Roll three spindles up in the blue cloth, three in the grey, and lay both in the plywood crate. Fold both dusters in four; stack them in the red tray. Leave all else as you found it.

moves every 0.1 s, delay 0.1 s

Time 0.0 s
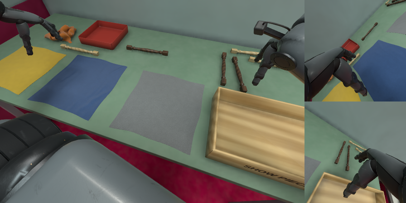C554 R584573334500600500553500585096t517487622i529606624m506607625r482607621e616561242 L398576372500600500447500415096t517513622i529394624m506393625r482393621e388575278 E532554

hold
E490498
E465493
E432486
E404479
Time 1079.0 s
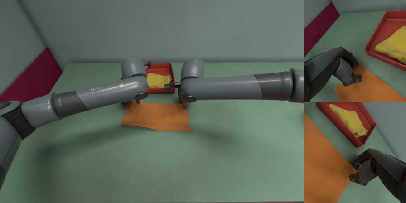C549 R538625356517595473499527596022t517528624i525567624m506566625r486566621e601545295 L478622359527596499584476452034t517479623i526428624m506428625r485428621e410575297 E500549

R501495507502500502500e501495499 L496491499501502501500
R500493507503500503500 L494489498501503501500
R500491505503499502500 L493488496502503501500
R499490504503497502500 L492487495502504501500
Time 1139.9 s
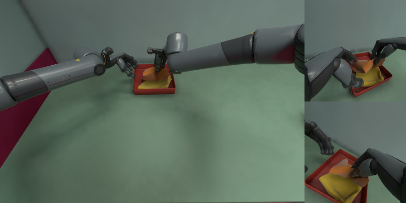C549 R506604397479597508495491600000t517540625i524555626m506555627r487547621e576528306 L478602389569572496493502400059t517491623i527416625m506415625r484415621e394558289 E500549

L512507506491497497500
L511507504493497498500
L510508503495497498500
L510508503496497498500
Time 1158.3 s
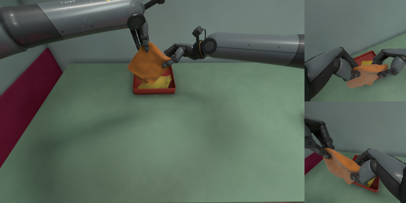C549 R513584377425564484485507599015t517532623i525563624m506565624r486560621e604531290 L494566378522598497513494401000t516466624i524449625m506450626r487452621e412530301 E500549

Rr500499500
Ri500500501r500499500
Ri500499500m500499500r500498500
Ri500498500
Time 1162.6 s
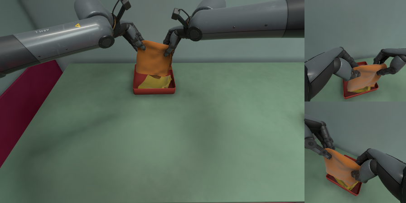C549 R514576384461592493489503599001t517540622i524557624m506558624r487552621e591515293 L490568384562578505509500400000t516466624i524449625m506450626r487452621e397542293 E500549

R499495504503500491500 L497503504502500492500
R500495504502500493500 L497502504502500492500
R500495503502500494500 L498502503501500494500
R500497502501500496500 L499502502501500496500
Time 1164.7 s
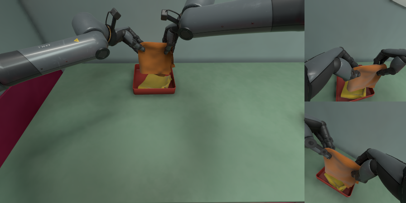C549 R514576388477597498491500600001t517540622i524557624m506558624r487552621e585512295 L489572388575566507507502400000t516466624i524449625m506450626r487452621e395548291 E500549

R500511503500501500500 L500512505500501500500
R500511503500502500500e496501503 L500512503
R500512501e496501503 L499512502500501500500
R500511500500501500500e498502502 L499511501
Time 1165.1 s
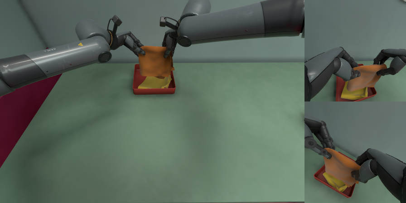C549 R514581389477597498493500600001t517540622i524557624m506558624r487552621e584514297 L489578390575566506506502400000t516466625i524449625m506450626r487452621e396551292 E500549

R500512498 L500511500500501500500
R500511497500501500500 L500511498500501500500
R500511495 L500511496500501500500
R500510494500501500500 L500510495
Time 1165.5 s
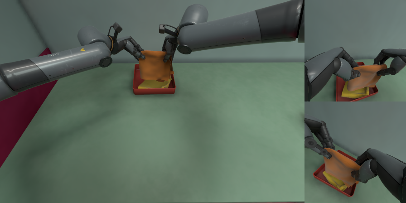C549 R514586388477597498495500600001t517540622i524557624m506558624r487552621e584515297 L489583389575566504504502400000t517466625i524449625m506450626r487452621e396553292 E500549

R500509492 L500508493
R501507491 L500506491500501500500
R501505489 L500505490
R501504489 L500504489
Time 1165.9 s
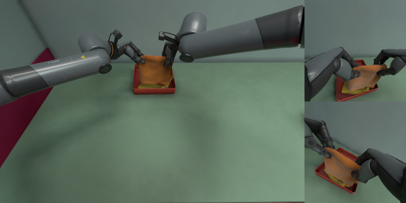C549 R515590385477597498495500600001t517540622i524557624m506558624r487552621e585516297 L489586386575567503503502400000t517466625i524449625m506450626r487452621e395555290 E500549

R500503488 L500504488
R500503488 L500504487
R500502488e504496495 L500502488e494500493
R500502487 L500502488e493499492
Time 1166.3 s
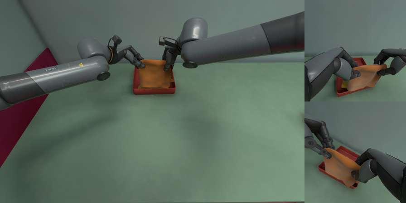C549 R515591380477597499495500600001t517540622i524557624m506558624r487552621e588516295 L489588381575566503503502400000t517466625i524449625m506450626r487452621e392556288 E500549

R500502487 L500501487e493500492
R500502488 L500501487e494501493
R501502489 L500502489e495502494
R501501491 L500501491e496501495
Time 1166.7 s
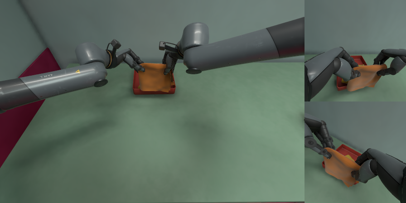C549 R514592374477597499495500600001t517540622i524557624m506558624r487552621e590514293 L489589376575567504503502400000t517466625i524449625m506450626r487452621e390556285 E500549

R500501493 L500501493e496501495
R500500496 L500500496e498501497
R500500498 Le500500500
hold
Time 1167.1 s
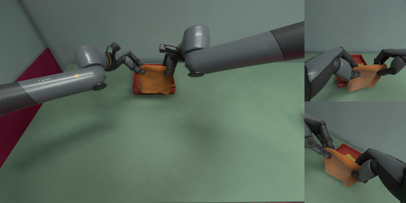C549 R515593372477597499495500600001t517540622i524557624m506558624r487552621e592514292 L489589373575566503503502400000t517466625i524449625m506450626r487452621e389557283 E500549

hold
hold
hold
hold
hold
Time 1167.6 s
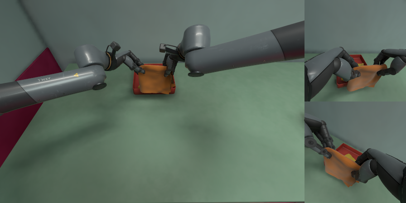C549 R515592372477597498495501600001t517540622i524557624m506558624r487552621e592514292 L489589373575566503503502400000t517466625i524449625m506450626r487452621e389557283 E500549

hold
R500501498 L500501498
R500501497 L500502497
R500503495 L500503495
R500504494 L500504493
R500506492 L500505491
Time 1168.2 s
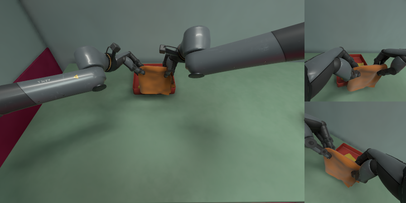C549 R515593371477597498495500600001t517540622i524557624m506558624r487552621e593514292 L489590372575566503503502400000t517466625i524449625m506450626r487452621e388557283 E500549

R500507491 L500506491
R501507490 L500507491
R501507490 L500507490501499499500
R500506491 L500506490
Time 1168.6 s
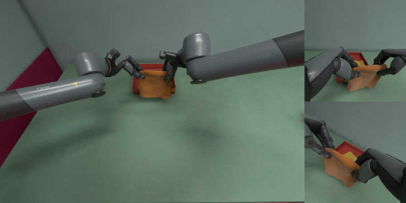C549 R515596367477597498495500600001t517540622i524557624m506558624r487552621e595516291 L489593368575566503503502400000t517466625i524449625m506450626r487452621e387559280 E500549

R500506490 L500507490500500500500
R500507490 L499507491
R500507490 L499507490
R500506490 L500506490
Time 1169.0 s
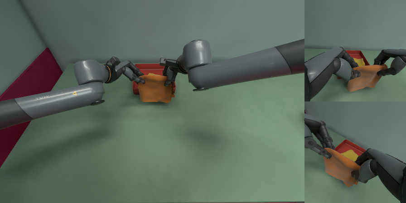C549 R515599363477597499495500600001t517540622i524557624m506558624r487552621e596518291 L489596364575566504504502400000t517466625i524449625m506450626r487452621e385563277 E500549

R501506490 L500506490
R501507490 L500506490
R500507490e502501499 L500507490
R500507491 L500507491
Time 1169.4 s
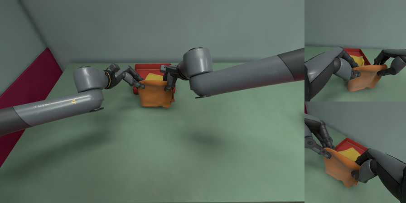C549 R515602358477597499495500600001t517540622i524557624m506558624r487552621e598519290 L489598360575566504504502400000t517466625i524449625m506450626r487452621e384565275 E500549

R500507492 L499507492
R500508494 L500508494
R500510496 L500509497
R500511499 L500511499
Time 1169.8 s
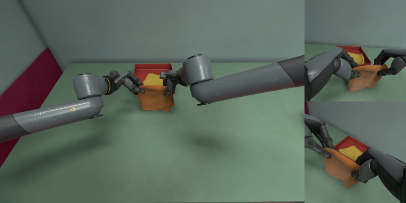C549 R515605355477597499495500600001t517540622i524557624m506558624r487552621e599521290 L489602356575566504504502400000t517466625i524449625m506450626r487452621e383568272 E500549

R500511501 L500511501e501504500
R500511503 L500511503
R501510504 L500510504
R501509504 L500510504
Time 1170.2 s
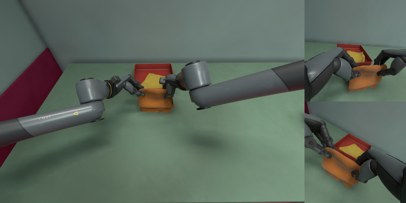C549 R515610355477597498495500600001t517540622i524557624m506558624r487552621e599524292 L489607357575566504504502400000t517466625i524449625m506450626r487452621e384570272 E500549

R500508503 L499508503
R500506502 L499506502
R500503502 L500503501
R500501501 L500501501
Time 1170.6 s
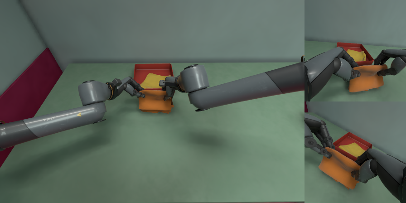C549 R515614357477597498495501600001t517540622i524557624m506558624r487552621e598526293 L489610358575566504503502400000t517466625i524449625m506450626r487452621e385572273 E500549

hold
hold
hold
R501498500 L500498500
R501496501 L500495501
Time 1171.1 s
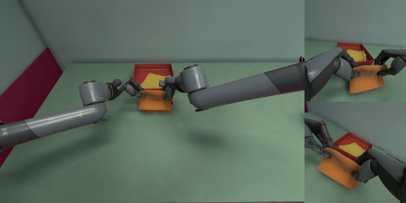C549 R515614357477597498495501600001t517540622i524557624m506558624r487552621e598527293 L489611358575566504503502400000t517466625i524449625m506450626r487452621e385573273 E500549

R500492502e498492499 L500491502
R500488503e497489498 L499488503
R500485504 L499485504
R500483505 L500483504
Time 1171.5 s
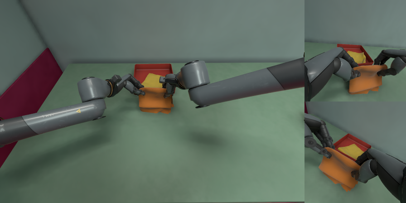C549 R515610358477597498495500600001t517540622i524557624m506558624r487552621e598524293 L489607359575566504504502400000t517466625i524449625m506450626r487452621e385570274 E500549

R500482505 L500482504
R501482505 L500483505
R500482505 L500483506
R500483506 L500483506
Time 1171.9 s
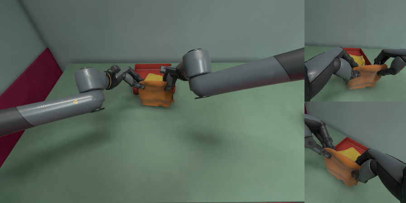C549 R515602360476597498495500600001t517540622i524557624m506558624r487552621e597519291 L489599362575566504504502400000t517466625i524449625m506450626r487452621e385565276 E500549

R500483507 L500483506
R500484507e496489497 L500483507e501485505
R500484508 L499483508
R500483508 L500483508
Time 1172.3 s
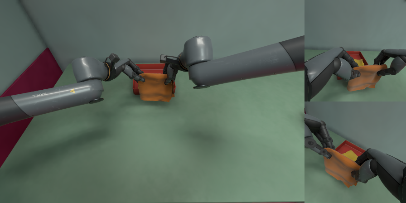C549 R515595363476597498495500600001t517540622i524557624m506558624r487552621e596515290 L489592365575566504504502400000t516466625i524449625m506450626r487452621e385560278 E500549

R500484508 L500484508
R500484509 L500485508
R500486510 L500486509
R500487511 L500487511
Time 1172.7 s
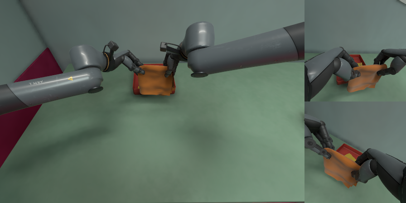C549 R515588367476597498495501600001t517540622i524557624m506558624r487552621e595512289 L489585368575566504504502400000t517466625i524449625m506450626r487452621e386555280 E500549

R500489513 L499489513
R500492515 L500491515
R500493516e491497504 L500493516
R500494517e490497505 L500494517
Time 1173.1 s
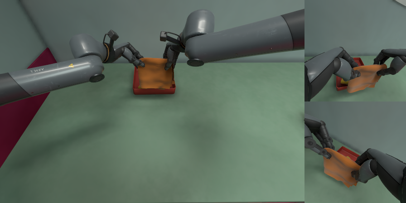C549 R515584373477597498495501600001t517540622i524557624m506558624r487552621e592511290 L489580374575566504504502400000t516466625i524449625m506450626r487452621e388553283 E500549

R500494517 L499494517
R500496517 L500495516
R500498517 L500499516500500500500
R500500516 L500500516e508495509
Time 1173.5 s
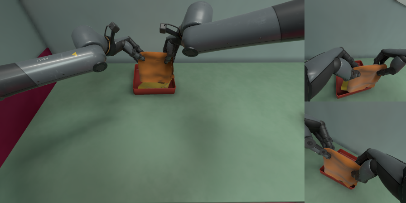C549 R515582381477597498495501600001t517540622i524557624m506558624r487552621e588511293 L489578382575566504503502400000t516466625i524449625m506450626r487452621e392551287 E500549

R500501510 L499501510e505495506
L500500503e502501502
Le500501500
R500499499501500500500
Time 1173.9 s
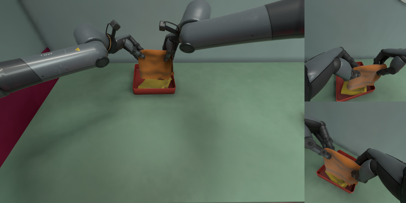C549 R515582384477597498495501600001t517540622i524557624m506558624r487552621e586512294 L489579385575566504503502400000t516466625i524449625m506450626r487452621e394551290 E500549

hold
R501500500
hold
hold
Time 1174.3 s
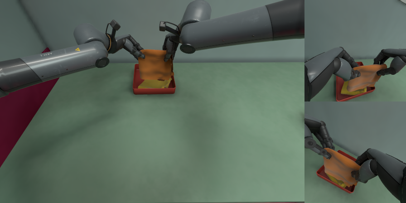C549 R515582384477597499495500600001t517540622i524557624m506558624r487552621e586512294 L489579385575566504504502400000t517466625i524449625m506450626r487452621e394550290 E500549

R500502504 L500502504
R500505510 L500505509
R500509510 L500509510
R500512505 L499511506
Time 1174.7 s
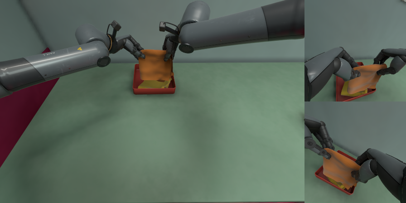C549 R515583387477597499495500600001t517540622i524557624m506558624r487552621e585513296 L489580388575566504504502400000t517466625i524449625m506450626r487452621e395551291 E500549

R500512498 L499512499
R500511493e501500500 L500512493
R500511489 L500511489
R500510487 L499509487
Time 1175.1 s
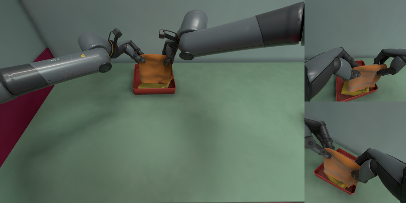C549 R515589386477597499495500600001t517540622i524557624m506558624r487552621e585515297 L489586387575566504504502400000t516466625i524449625m506450626r487452621e395554291 E500549

R501509486499500500500 L500509485499500500500
R501508484498500500500 L501508484
R501508484498500500500 L500507485498500500500
R500508485497500500500 L499508486496500500500
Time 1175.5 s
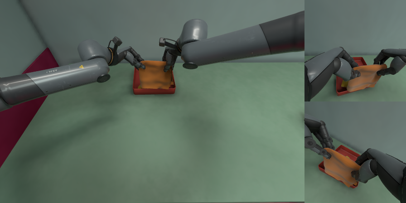C549 R515593379477597497495502600001t517540622i524557624m506558624r487552621e588515295 L489590380575566504504501400000t516466625i524449625m506450626r487452621e392556287 E500549

R500509488495500500500 L500509487495500500500
R500510490493499500500 L500511489493499500500
R500510492491499500500 L500511491492499499500
R500510493490499500500e492499504 L500511492491499500500
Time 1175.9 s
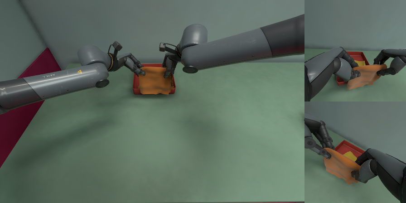C549 R515597374477597489494510599001t517540622i524557624m506558624r487552621e589515295 L489594375575566499505492400000t516466625i524449625m506450626r487452621e391557286 E500549

R500510493490498499500 L500511492490499500500
R500509494490498499500 L500510493490499500500
R500509495490498499500 L500509494489498500500
R500509495490498499500 L500509494489498500500
